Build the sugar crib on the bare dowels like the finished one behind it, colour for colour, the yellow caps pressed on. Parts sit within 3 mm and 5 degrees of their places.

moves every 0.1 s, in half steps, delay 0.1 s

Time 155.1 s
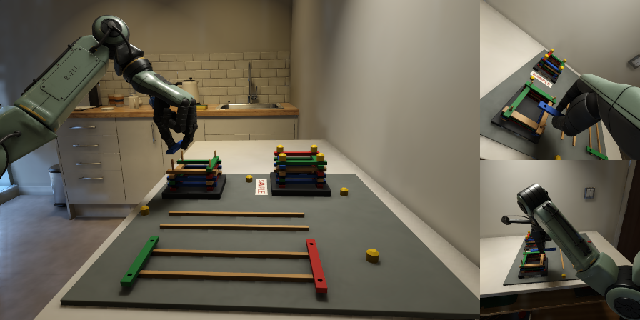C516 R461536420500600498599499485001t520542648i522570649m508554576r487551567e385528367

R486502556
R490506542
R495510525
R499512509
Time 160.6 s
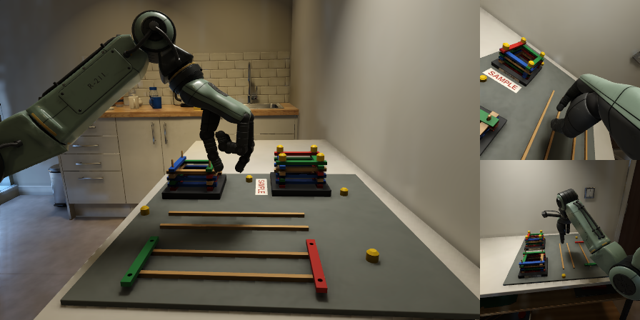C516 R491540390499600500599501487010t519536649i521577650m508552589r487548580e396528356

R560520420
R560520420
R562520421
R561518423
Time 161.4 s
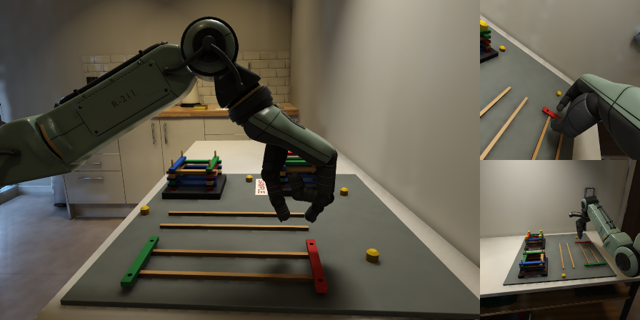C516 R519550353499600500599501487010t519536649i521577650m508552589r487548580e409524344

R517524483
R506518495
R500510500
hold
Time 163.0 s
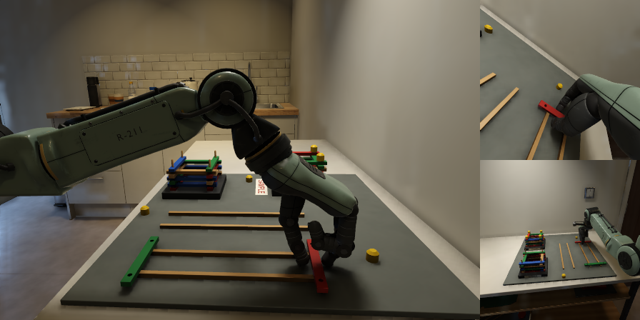C516 R524564347500600500599500487007t520538649i521575650m508552590r487549579e409524342

R498500499t500505500i501495500
Rt500505500
R500500500t500505500i501494500
Rt500502499i500497499
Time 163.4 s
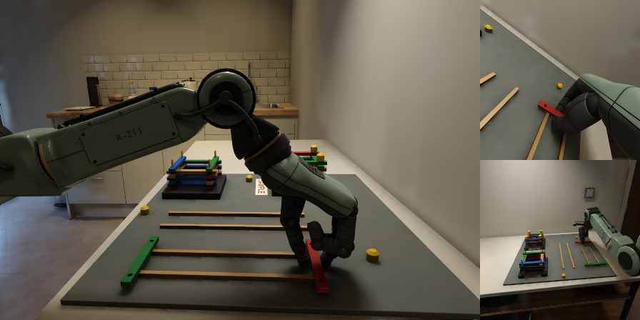C516 R523564347500600500599500487002t520541649i522572651m508552590r487549580e409524342

Rt501507497i501493497m500500497r500500498
Rt501512496i502489496m500499496r500500496
Rt501513496i502488496
Rm500500496r500500497
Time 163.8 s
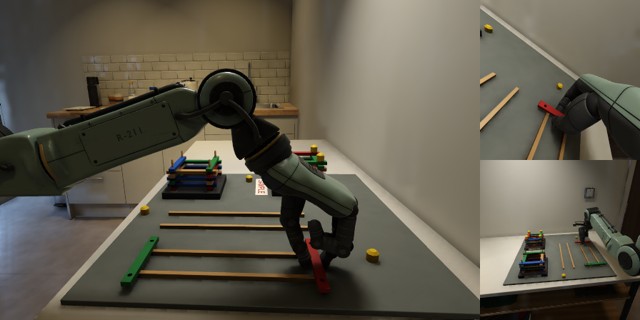C516 R524564347500600500599500487000t520542648i522570650m508552587r487549577e409524342

Rt501511497m500500496r500500497
R500498500t502511497m500500496r500500497
R499486502m500500496r500500497
R497470505m500500496r500501497
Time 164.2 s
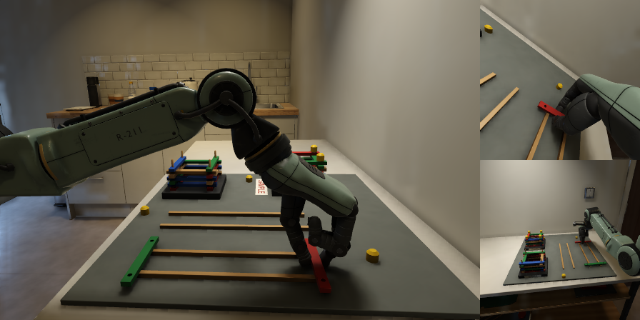C516 R523564347500600500599500487000t519542648i522570650m508552582r487549573e409524342

R486452524500494500500
R474444545500488500500m500501497r500501497
R462450566500478500500
R453458582500468500500
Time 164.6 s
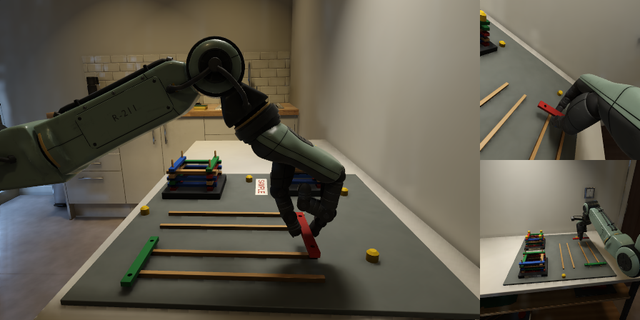C516 R519553354501600500600499494000t519542648i522570650m508553578r487550569e408524344

R450464587501460503500m500501498r500502498
R450468587501456503500
R450468587502452501500
R450468587502448501500
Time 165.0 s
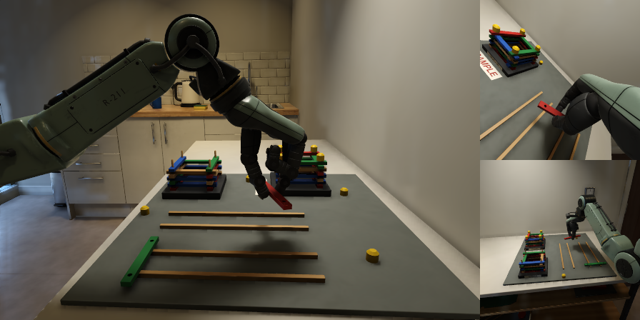C516 R508545373501600499597499524001t520542648i522570650m508554576r487552567e404526347

R450468587499444502500
R449468589499442502500
R449472589502444501500
R449478589502444501500
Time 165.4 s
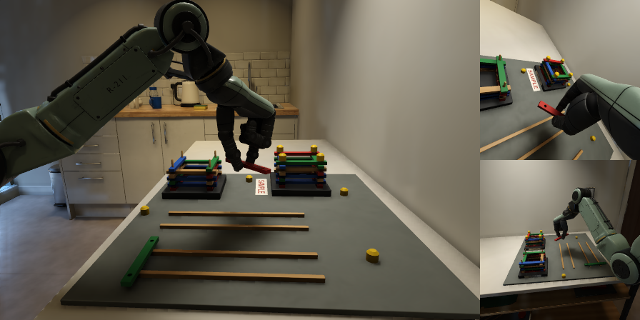C516 R497538392501600498579500562001t520542648i522570650m508554576r487552567e404525351

R448484590502444501500
R446492592502446501500
R448496593501448503500
R446500592501452503500
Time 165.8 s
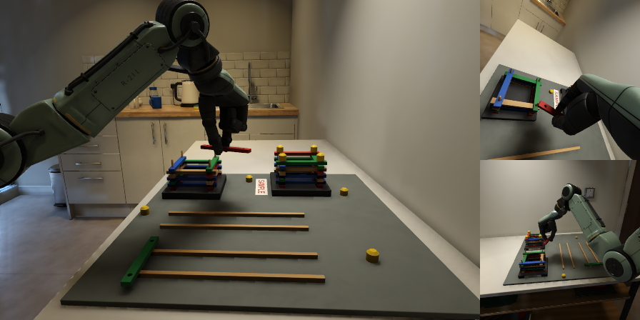C516 R486535412502600499547500588001t520542648i522570650m508554576r487552567e406524356

R448500590502458501500
R449500589502464501500
R454500580502474501500
R461500568502482501500
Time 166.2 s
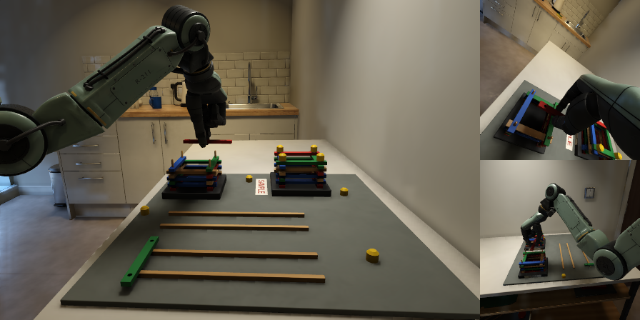C516 R474535432502600499519501598001t520542648i522570650m508554576r487552567e408521364

R468504553
R477506540
R487510523
R495512507
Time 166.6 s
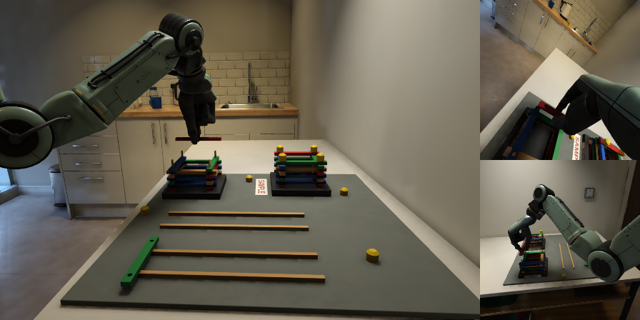C516 R468536443501600499513501599001t520542648i522570650m508554576r487552567e407520369

R499508502
hold
hold
R500514500
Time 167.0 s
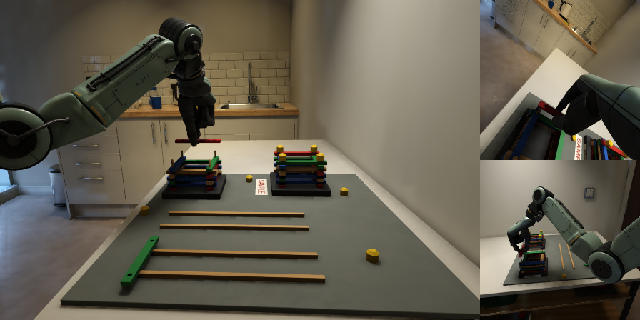C516 R468538443501600500514500599001t520542648i522570650m508554576r487552567e406521369

R500526500501498498500
R500524500
R500518500
R500514500
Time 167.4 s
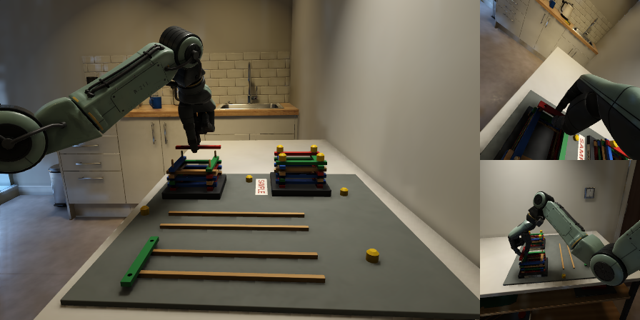C516 R468542443502600500513500599001t520542648i522570650m508554576r487552567e404522368

R500512500
hold
hold
hold
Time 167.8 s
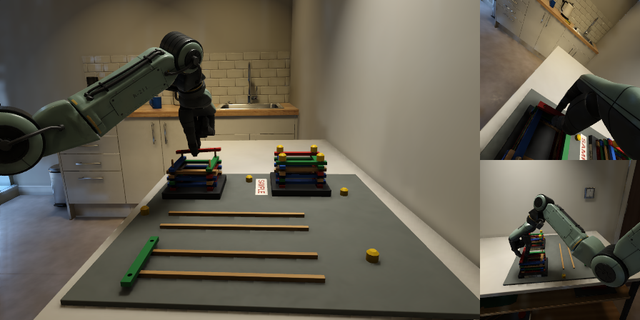C516 R468544443502600500513500599001t520542648i522570650m508554576r487552567e404522368

R498506499
R500514500
R500516500
R500512500
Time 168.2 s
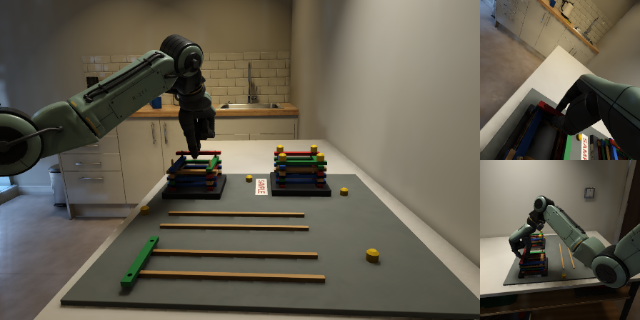C516 R468546443502600500513500599001t520542648i522570650m508554576r487552567e403522367

hold
hold
hold
Rt502506498i501494498
Rt499500500i500499500
